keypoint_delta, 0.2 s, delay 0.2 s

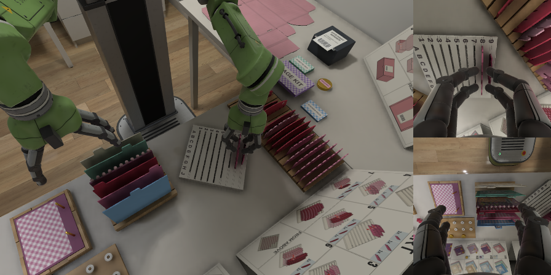R -238 425 215, 0 100 0, 83 0 56, 126, tips 18 -74 147, 18 74 147, -18 74 147, -18 -74 147. L 116 587 332, -1 99 -11, 98 -1 -20, 11, tips 18 14 146, 18 -13 146, -18 -14 146, -18 14 146. Base. Camera 654, 3 86 51, 100 -4 0

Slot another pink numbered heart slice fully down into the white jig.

R500500500 L524471515488500502510500501t500487496i500516493m500518493r500483493 B500500500
